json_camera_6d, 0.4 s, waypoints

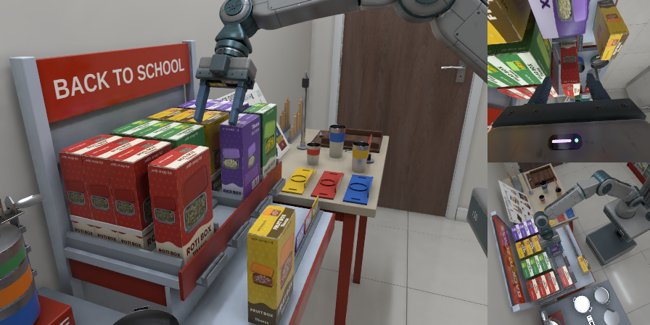R -55 -89 738, -21 96 -20, 92 12 -37, 65. Base. Camera 478, -2 -94 -35
{"arm": {"position": [-0.055, -0.089, 0.738], "rotation": [0.326, 0.266, 0.907, 0.922, 0.124, -0.368], "gripper": 0.065}, "base": [0.000, 0.000, 0.000]}

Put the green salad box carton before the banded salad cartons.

{"arm": {"position": [0.001, -0.138, 0.868], "rotation": [0.327, 0.264, 0.908, 0.922, 0.122, -0.367], "gripper": 0.065}, "base": [0.000, 0.000, 0.000]}
